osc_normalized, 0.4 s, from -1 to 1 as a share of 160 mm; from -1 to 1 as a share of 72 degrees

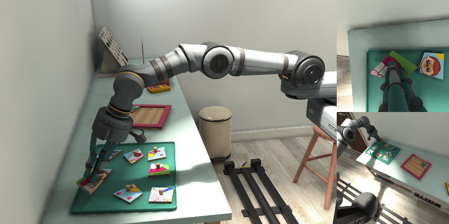R 856 96 78, 44 4 -90, 55 -80 24, 13. Base. Camera 692 965 614, -7 -92 -38, -99 9 -5

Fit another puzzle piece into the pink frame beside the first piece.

[0.000, -0.001, 0.030, 0.000, 0.000, 0.000, 1.00, 0.000, 0.000, 0.000]
